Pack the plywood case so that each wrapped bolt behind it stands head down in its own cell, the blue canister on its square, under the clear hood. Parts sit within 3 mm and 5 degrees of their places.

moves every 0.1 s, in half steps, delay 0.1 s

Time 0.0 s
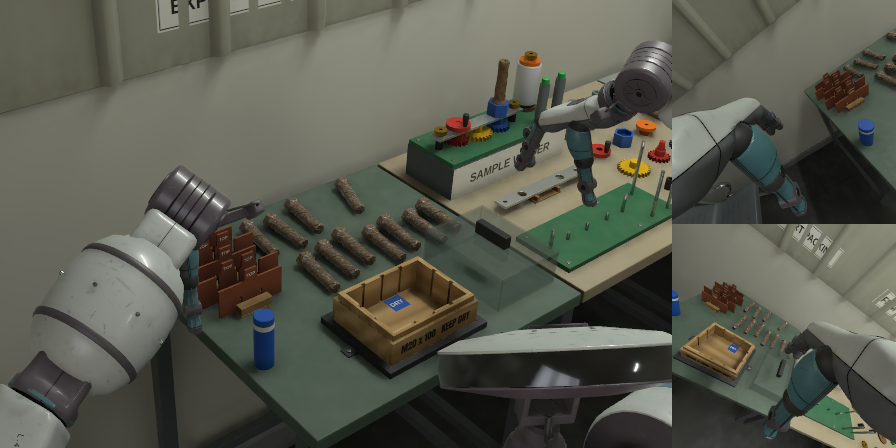C533 R598699597500600499440501580119t521486652i530630654m506630655e706692529 L447715531500600500560500420119t522514652i530370654m506370654e415705414

hold
B501498500
B502494501
B505489501
B507483501
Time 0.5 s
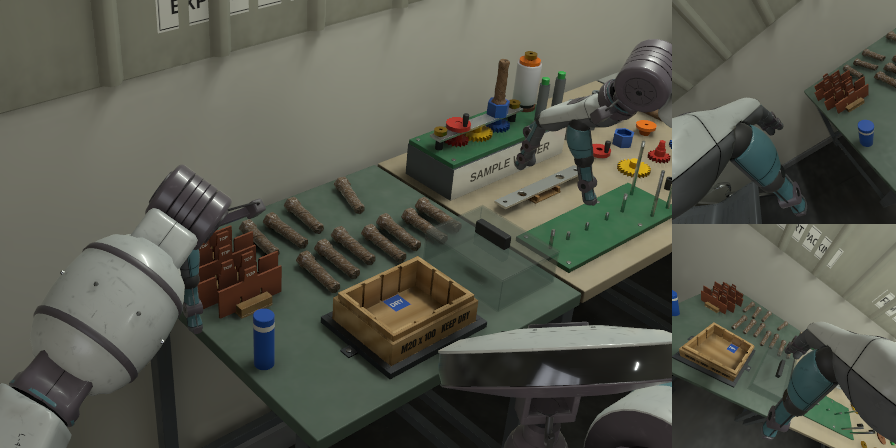C533 R598698598500600500439500580119t521486652i530630654m506630655e707692531 L448715533500600500560500420119t522514652i530370654m506370654e416705416

B510478502
B512473503
B513469503
B514466503
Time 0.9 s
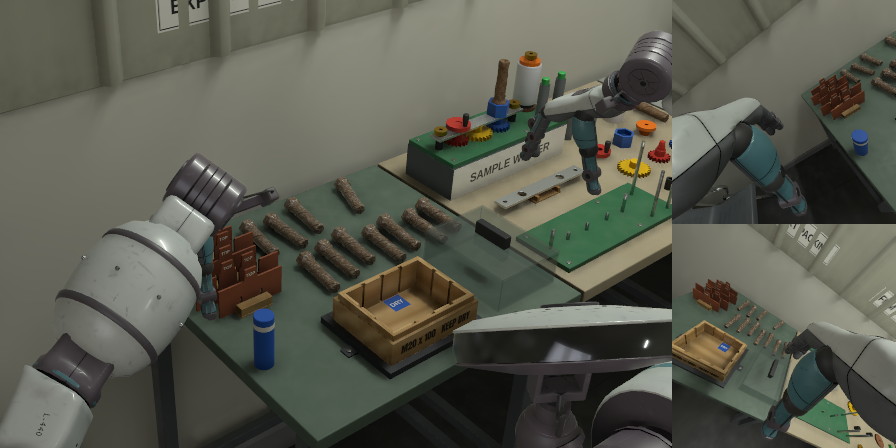C533 R603698609500600500439501579119t521486652i530630654m506630655e712692542 L453715542500600500561500421119t522514652i530370654m506370654e422705425

B515464503
B516463503
B516463504
B516463504
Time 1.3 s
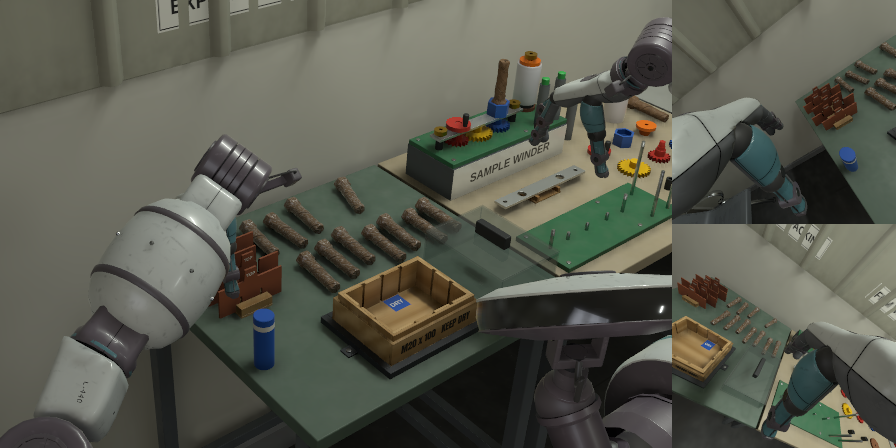C533 R609699624500600499438501579119t521486652i530630654m506630655e719692558 L460715556500600500562500421119t522514652i530370654m506370654e430705438

B516465503
B515467503
B513470503
B511474503
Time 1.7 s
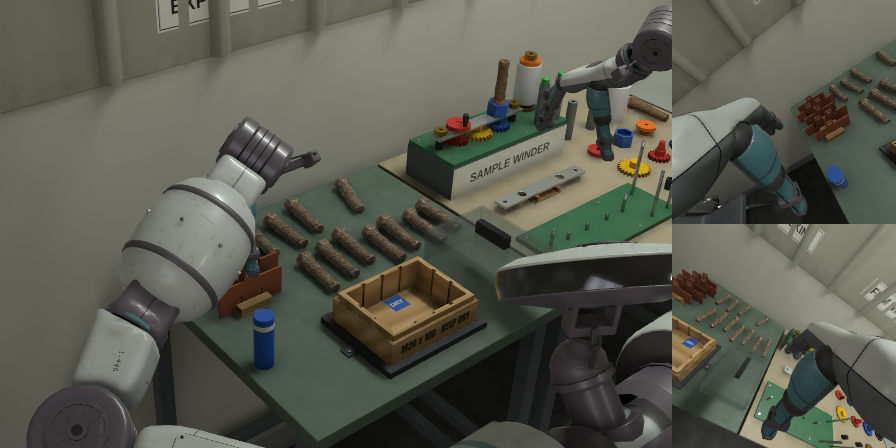C533 R615699638500600499437501578119t521486652i530630654m506630655e725692573 L466715568500600500562500422119t522514652i530370654m506370654e437705450

B509479502
B506485501
B504490501
hold
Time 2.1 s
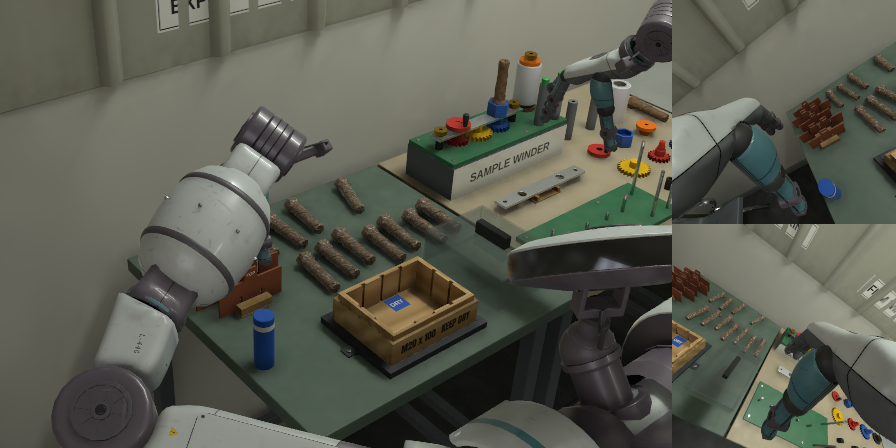C533 R617699644500600499437501578119t521486652i530630654m506630655e728692580 L469715574500600500563500422119t522514652i530370654m506370654e441705456

hold
hold
hold
hold
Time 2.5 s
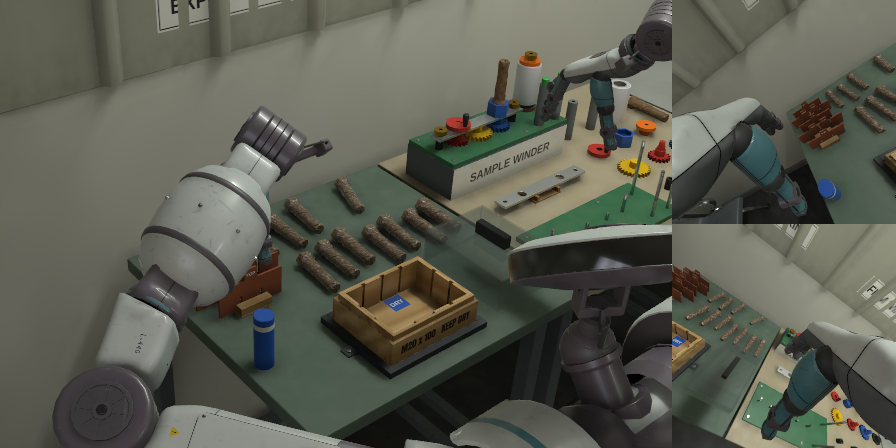C533 R617698644500600499437501578119t521486652i530630654m506630655e728692580 L468715574500600500563500422119t522514652i530370654m506370654e440705456

hold
Lm500501500
Li498500500m500515501
Li495500500m500553484
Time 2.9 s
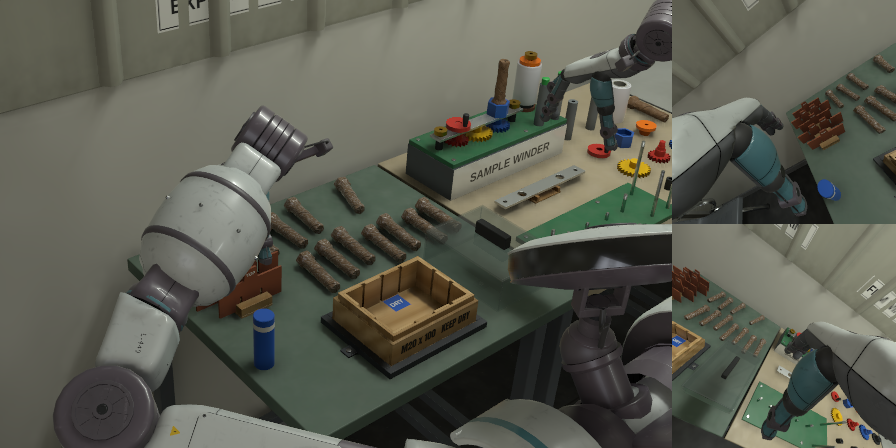C533 R617699644500600499437501578119t521486652i530630654m506630655e728692580 L469715574500600500563500422119t522514652i529370654m506374655e441705456

Li493500499m502569455
Li494500499m503551447
Lm502520462
hold
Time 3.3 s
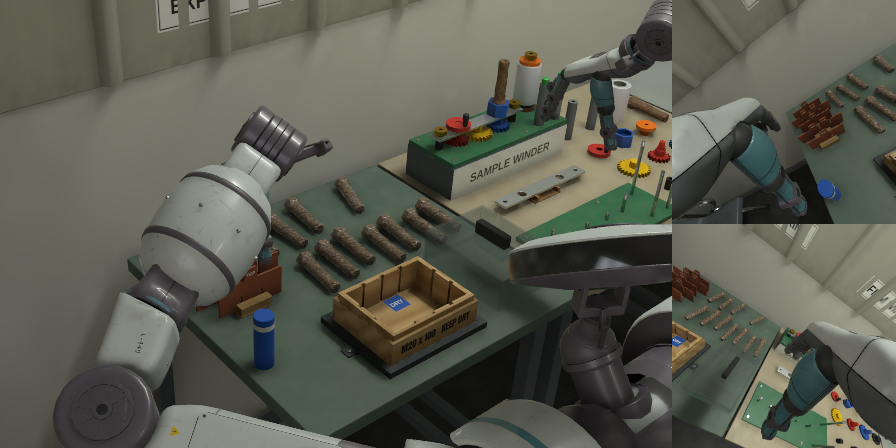C533 R617699644500600499437501578119t521486652i530630654m506630655e728692580 L469715574500600500563500422086t522514652i522371653m508445602e441705456

Lm500501492
Lm500500495
hold
hold
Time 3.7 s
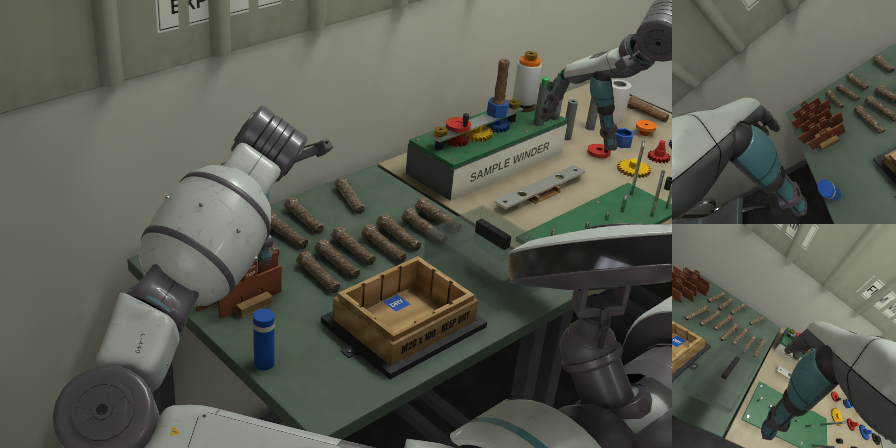C533 R617699644500600499437501578119t521486652i530630654m506630655e728692580 L469715574500600500563500422085t522514652i522371653m508445593e441705456

hold
Rm500499500
Ri497500500m500482500
Ri494500500m500450485
Ri493500499m502434457
Rm503450443
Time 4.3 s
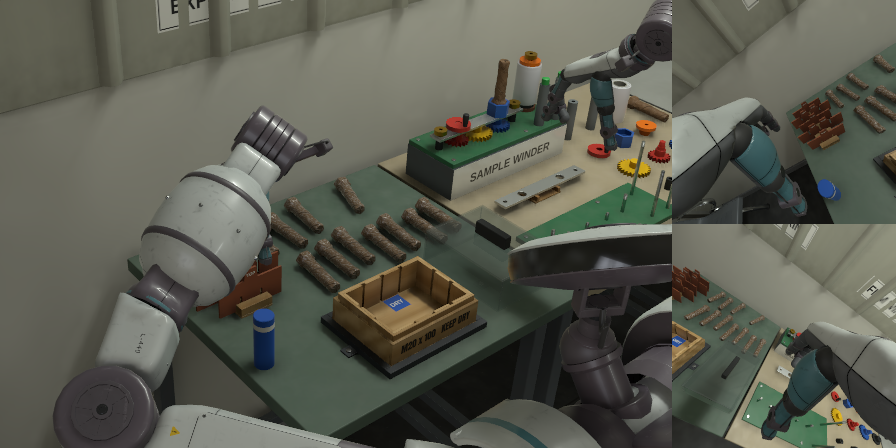C533 R617699644500600499437501578096t521486652i524629653m506576636e728692580 L469715574500600500563500422085t522514652i522371653m508445593e441705456

Rm503478458
Ri499500500
Rm500499495
hold
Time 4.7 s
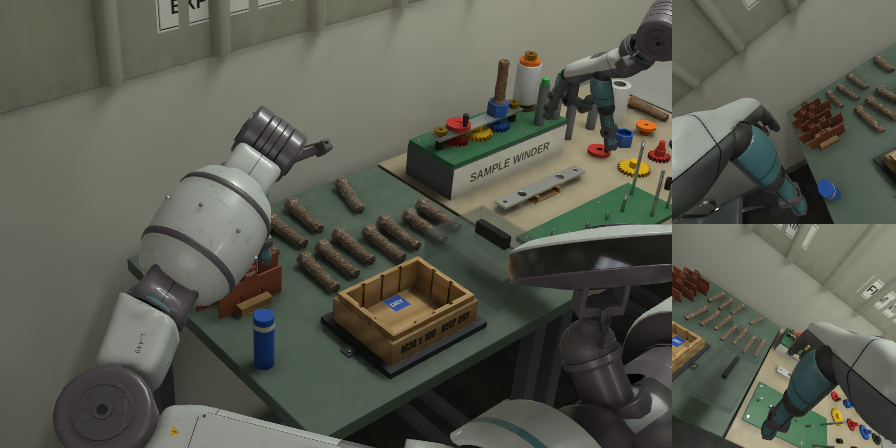C533 R617699644500600499437501578086t521486652i522629653m508555593e728692580 L469715574500600500563500422085t522514652i522371653m508445593e441705456

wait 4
R501500502
R504502502
R507504503498498501500
R508506504
R510508508498498501500e503508498
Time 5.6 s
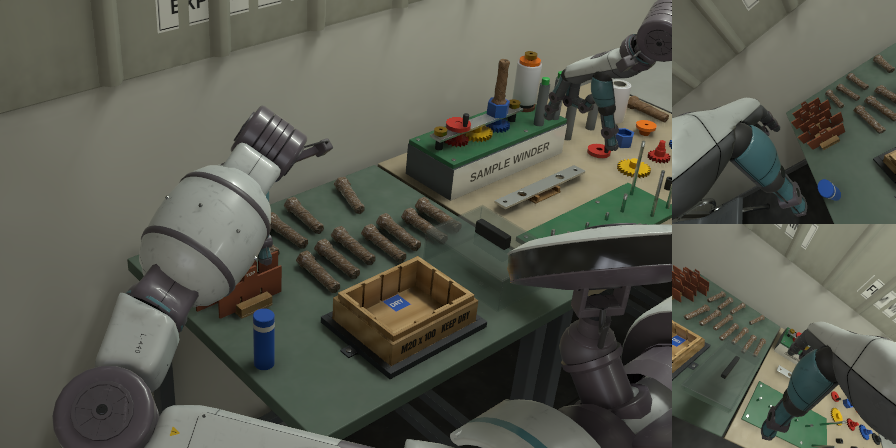C533 R618699645500600499436501577086t521486652i522629653m508555593e728694580 L469715574500600500563500422085t522514652i522371653m508445593e441705456

R513510508498498501500e505510497
R513510508497498502500e504516499
R514512510497496502500e502522503
R515516512497496502500e502524503
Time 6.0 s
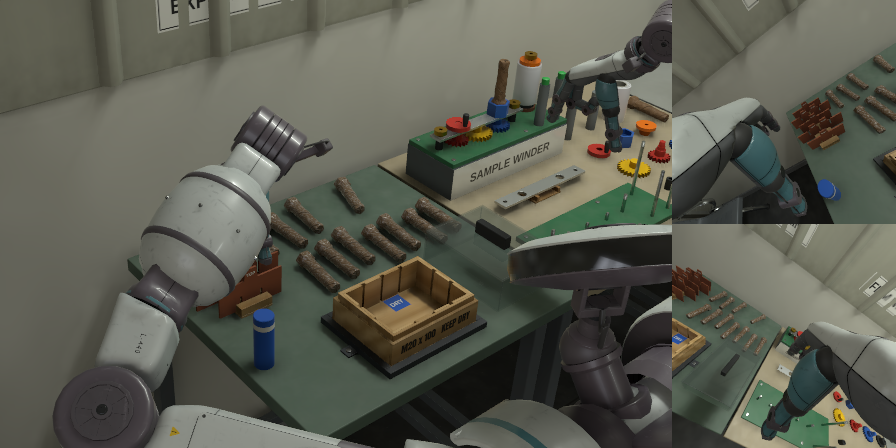C533 R620701646499600497435501576086t521486652i522629653m508555593e729697580 L469715574500600500563500422085t522514652i522371653m508445593e441705456

R513518513497496502500e502526503
R512518511497494502500e501526504
R511520512497492502500e501528504
R511522512495492503500e499530506
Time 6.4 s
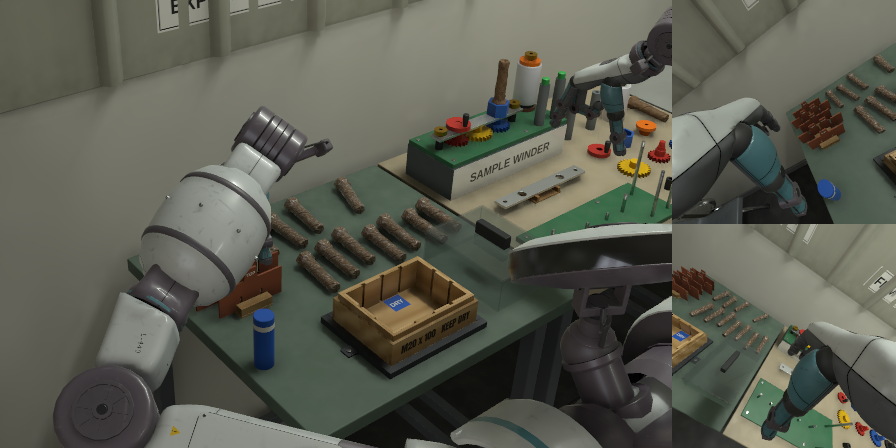C533 R623705649497600494432502573086t521486652i522629653m508555593e730704581 L469715574500600500563500422085t522514652i522371653m508445593e441705456

R509524513495492503500e497530507
R504524514495490503500e496528508
R500526514497488502500e494530509
R496528512498488504500e490536514
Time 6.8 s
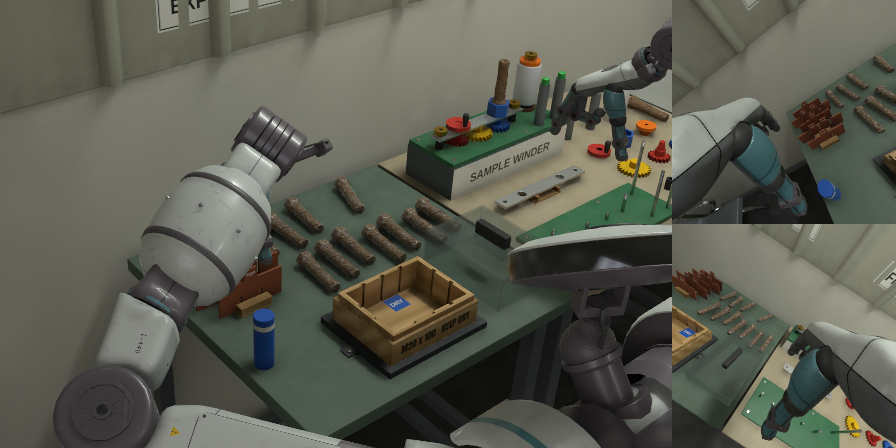C533 R624710651495599491427503568086t521486652i522629653m508555593e729710583 L469715574500600500563500422085t522514652i522371653m508445593e441705456

R492528513496486505500e487536516 Le498502501
R487526513496484505500e485536517
R480526513498482504500e478534524
R474532512498482504500e477536523
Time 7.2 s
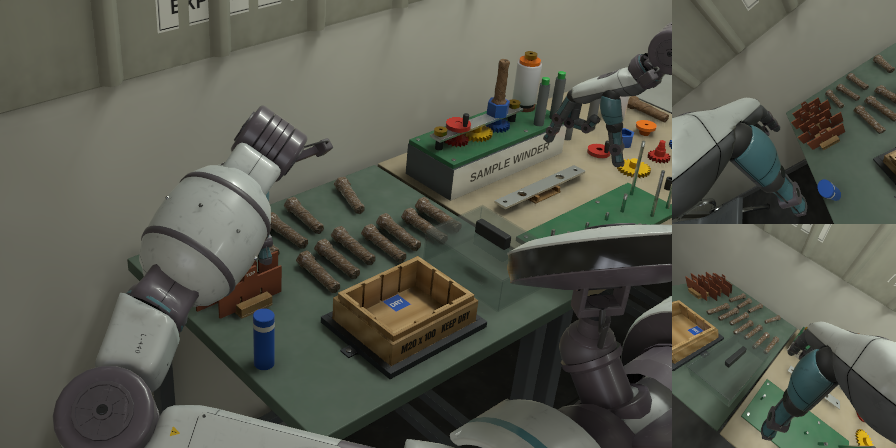C533 R622715654492599488420501560086t521486652i522629653m508555593e725718587 L469715574500600500563500422085t522514652i522371653m508445593e441705456

R473524510498482504500e473526525
R469522508498482504500e470524527
R464518507499480503500e467524529
R461518507501480502500e467522527
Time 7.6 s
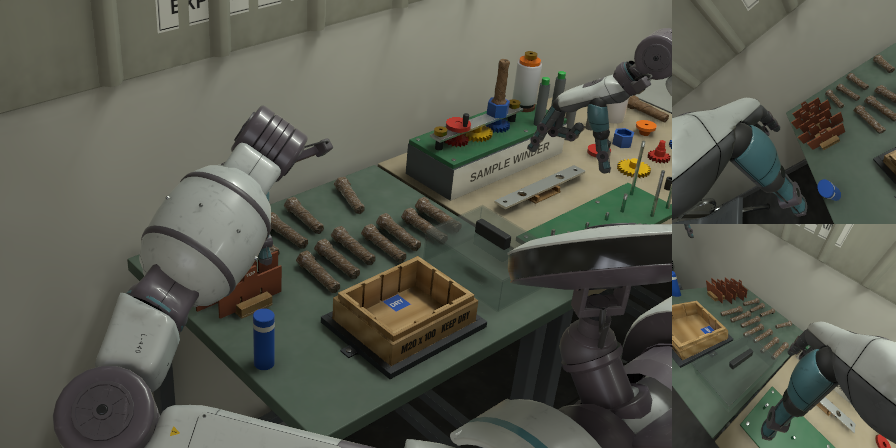C533 R616720656492599485413500549086t521486652i522629653m508555593e719724592 L469715574500600500563500422085t522514652i522371653m508445593e441706456

R457514507501480502500e462512530
R456512505502480503500e464512526
R452508503502478503500e461510528
R451506502504478502500e461504528
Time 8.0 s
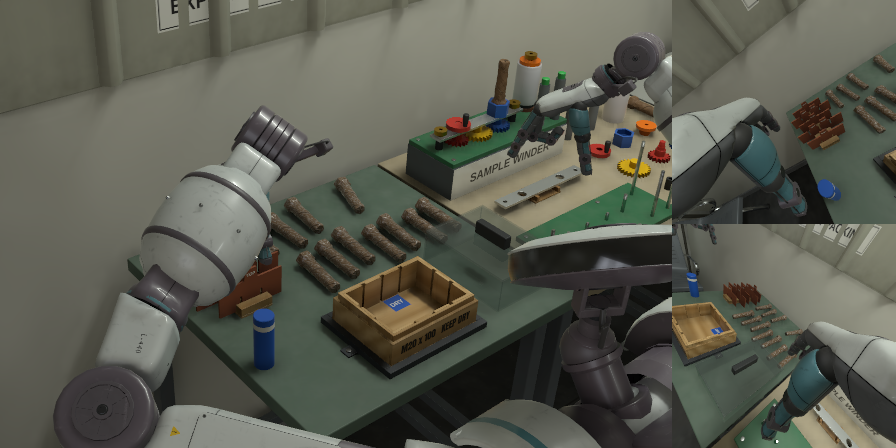C533 R607723657492599485406498535086t521486652i522629653m508555593e711726598 L469715574500600500563500422085t522514652i522371653m508445593e441705456

R450504500506480501500e459498529
R450500500506480501500e460498527
R451496499504480499500e460490527
R453496498504480499500e461490524
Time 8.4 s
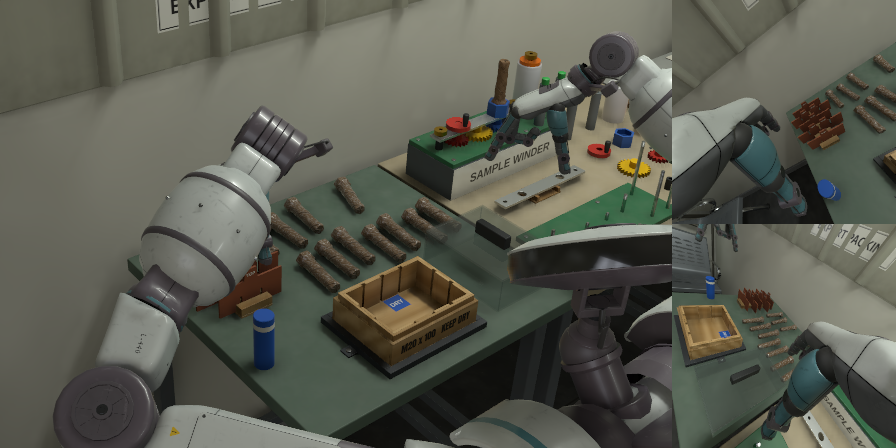C533 R596723657494599487402497520086t521486652i522629653m508555593e703726604 L469715574500600500563500422085t522514652i522371653m508445593e441705456

R453494498506482501500e462490523
R453492498506482501500e466484520
R456492495506482498500e467482519
R459488496506484498500e466482518
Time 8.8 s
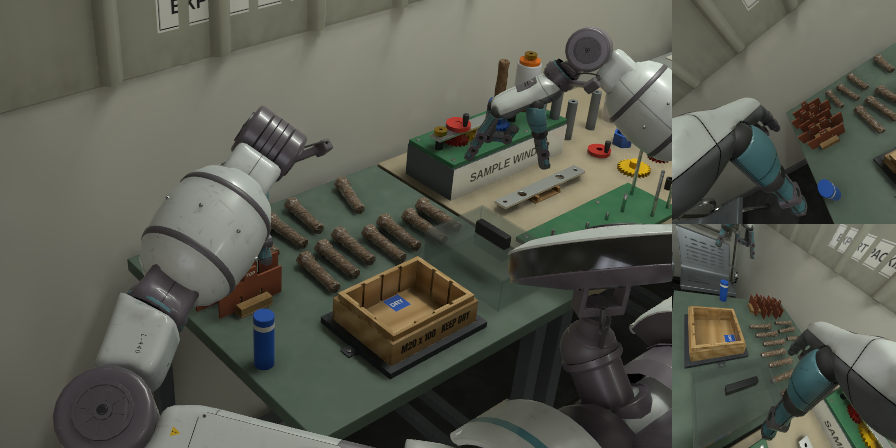C533 R587722657496599490400497506086t521486652i522629653m508555593e695723609 L469715574500600500563500422085t522514652i522371653m508445593e441705456

R463488495506486498500e471482514
R466488496507486500500e474480512
R469490497507486500500e476482511
R472488497506488498500e478482510
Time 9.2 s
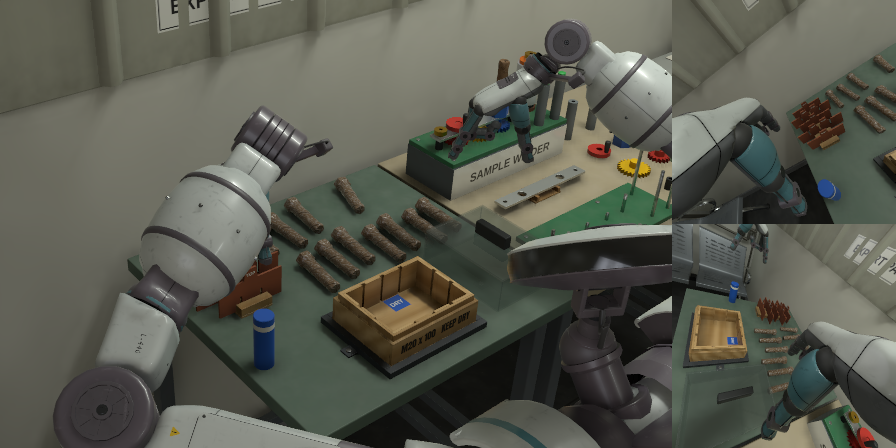C533 R579720656498600495400498495086t521486652i522629653m508555593e689719612 L469715574500600500563500422085t522514652i522371653m508445593e441705456

R475490495503490498500e479484509
R478490495504492499500e481488508
R482490498504494499500e483488507
R486492497504494499500e484492506
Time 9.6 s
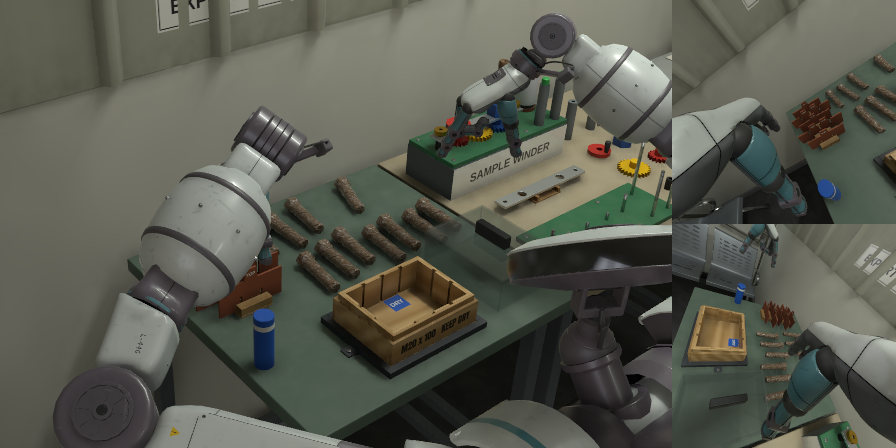C533 R574718655499600498401499488086t521486652i522629653m508555593e685716613 L469715574500600500563500422085t522514652i522371653m508445593e441705456

R489494498e491490504
R493498500502496499500
R496498501
hold
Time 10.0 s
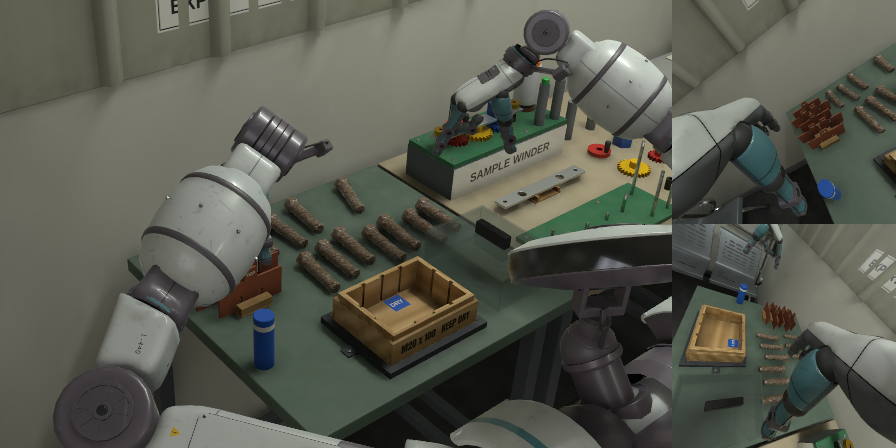C533 R572717655500600500401500485086t521486652i522629653m508555593e683714614 L469715574500600500563500422085t522514652i522371653m508445593e441705456

hold
hold
hold
hold
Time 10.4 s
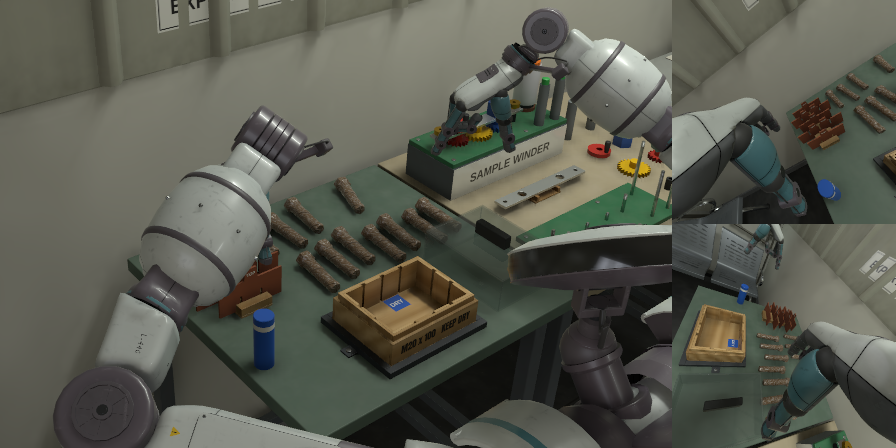C533 R572716655500600500401500485086t521486652i522629653m508555593e683714614 L469715574500600500563500422085t522514652i522371653m508445593e441705456

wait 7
Ri500497501 L499502503i500502501
Rt500504501i500490502 L496512515501498502500t500496501i500511502
Rt500507502i500487502 L492524532501496502500t500493502i500514502
Rt500509501i500487501 L490532543501494502500t500491501i500514501
Rt500510501i500489500 L489534545503494501500t500490500i500510500
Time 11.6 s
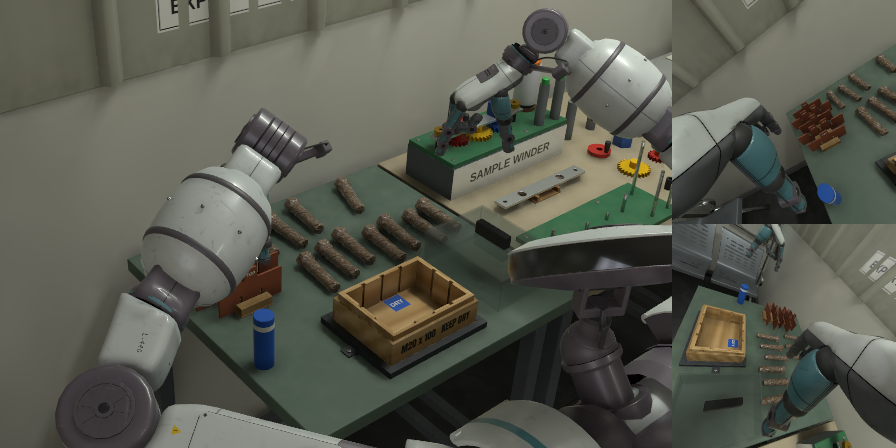C533 R572716655500600500401500485075t522491653i522617655m508555593e683714614 L467718578500600500564500423074t522509653i522384655m508445593e441707460

Rt500511500i500490500 L489536545504494502500t500489500i500510500e505510526
Rt500510500i500490500 L488534544504494502500t500490500i500510500
Rt500509500i500490500 L488532544502494503500t500490500i500511500
Rt500509500i500490500 L488534544502494503500t500489500i500511500
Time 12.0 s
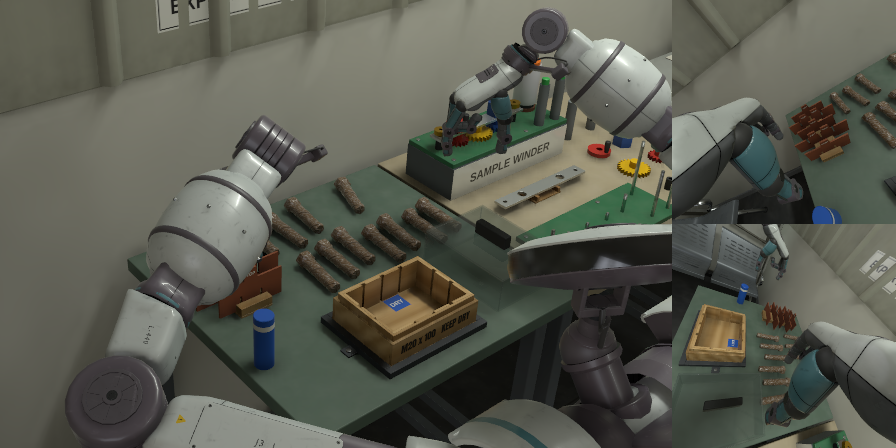C533 R572716655500600500401500485054t522505654i522603655m508555593e683714614 L465725588499600502568502426054t522495654i522397655m508445593e442710466

Rt500509500i500496500 L489534545504494502500t499490500i500511500
Rt500509500i500497500 L488534544504494502500t500490500i501510500
Rt500509500 L488534544502494503500t500490500i501511500
Rt500503499i500492499m500500498 L491534544502496503500t500490500i501511500e509510528
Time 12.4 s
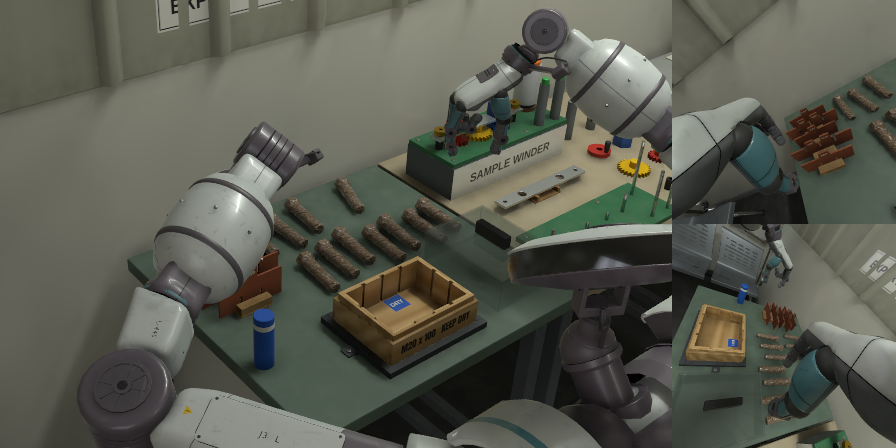C533 R572716655500600500401500485040t522516654i522597655m508555593e683714614 L463732597497600503571504430034t521482654i522411655m508446593e444713473

Rt500499500i500499500m500500499 L489534545504496502500t500490500i500506500e510510529
Rt500501500 L490534543504494502500t500490500i501506500e510512529
Rt500503500m500500501 L489538541504494502500t500489500i500503500
L490538540502494503500t500498499i500505499
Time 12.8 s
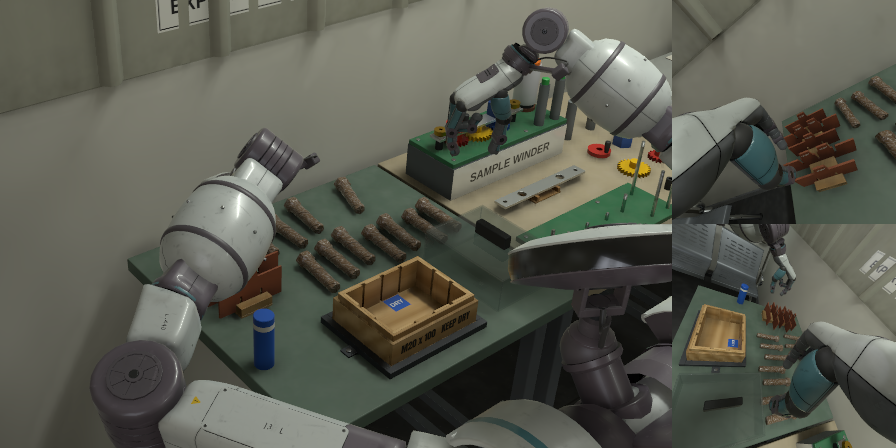C533 R572717655500600500401500485036t522518654i522595655m508555592e683714614 L461740607496600505573506432017t521470654i523420655m508446593e447716479

R500500500 L492538532t501490497i502512497m500500497
L496536519503498501500t500498500i500499500m501500500
L496524508503498501500t499498501i499496501m500500501
L498510501t499503501i499496501
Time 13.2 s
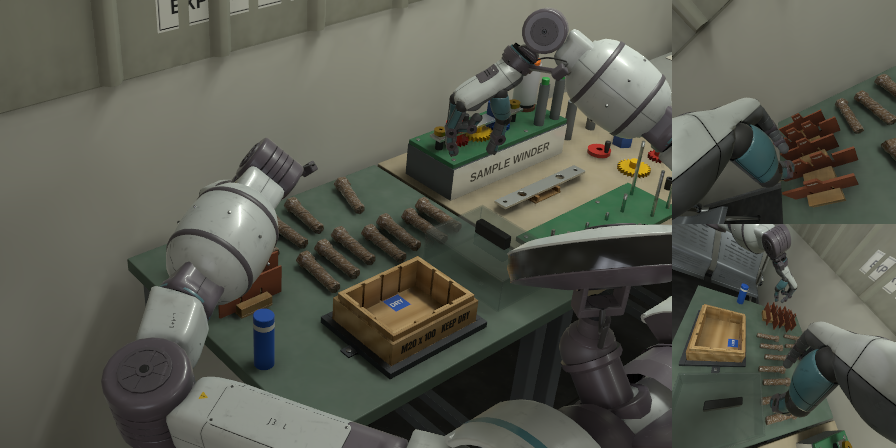C533 R572717655500600500401500485034t522521653i522595655m508555593e683714614 L459748613495600506575508434007t522463653i524425654m509446592e448719483

L500500500t500494498i501507498m500500498
Lt500498500i500499500m500501500
Lm500500501
Lm500500501
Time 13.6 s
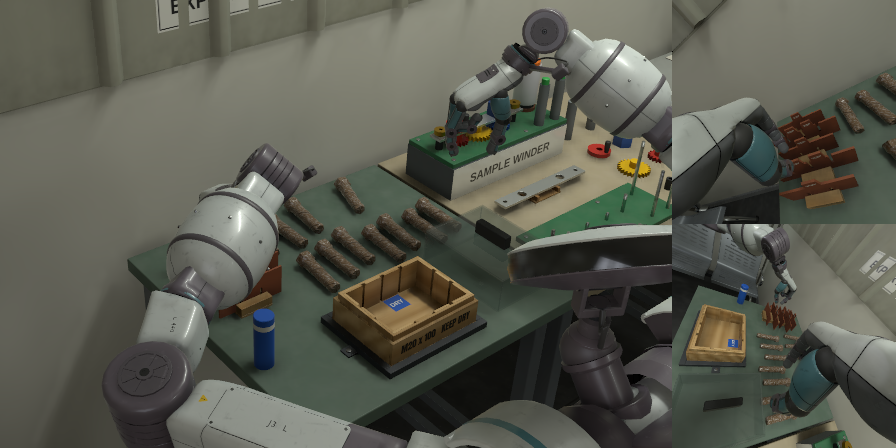C533 R572717655500600500401500485034t522521653i522595655m508555593e683714614 L459748613494600506575508435005t521461653i524425654m509446592e448719483

hold
hold
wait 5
L500516500500502500500t500496500i500502500
L498532501500504500500t500494500i500504500e497512492
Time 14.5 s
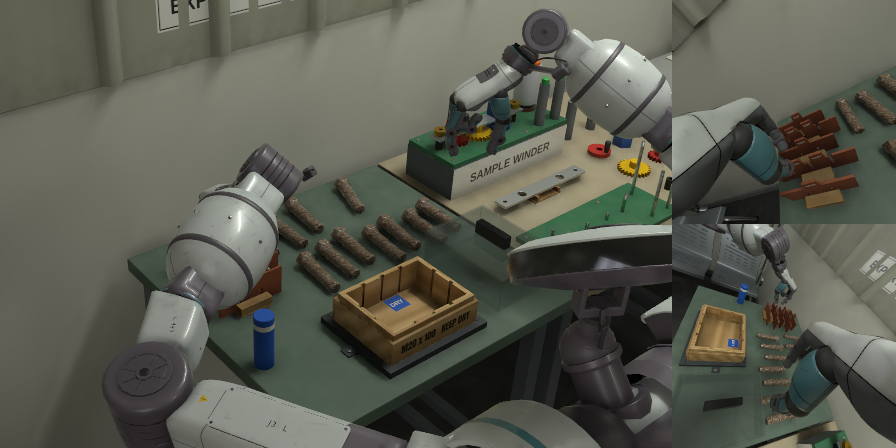C533 R572716655500600500401500485034t522521653i522595655m508555593e683714614 L459749613494600506575508434007t521461653i524422655m509446593e448720482

L498540501e497514492
L498534501500502500500t500495500i500504500
L500530500t500496500i500504500
L500526500t500496500i500504500
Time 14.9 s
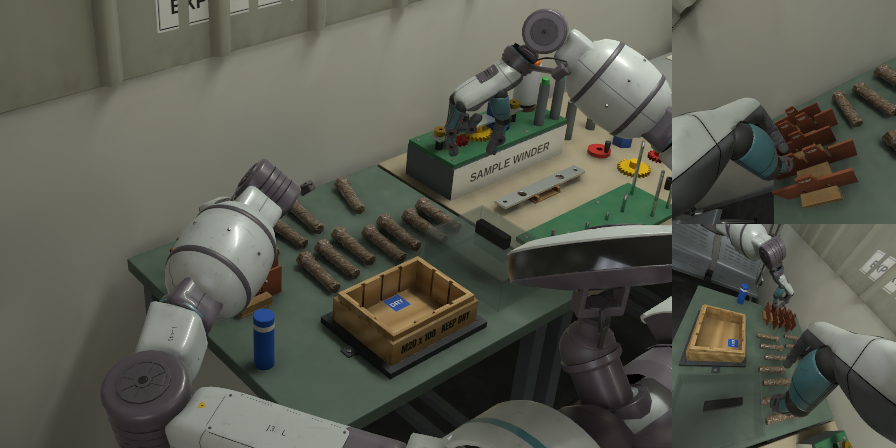C533 R572717655500600500401500485034t522521653i522595655m508555593e683714614 L459756613494600506574508433000t521455653i524427655m509446593e448723481

L500516500t500495500i501504500
Lt500495500i501504500
Lt500499500i500501500
Lt501495498i501505498m500500499
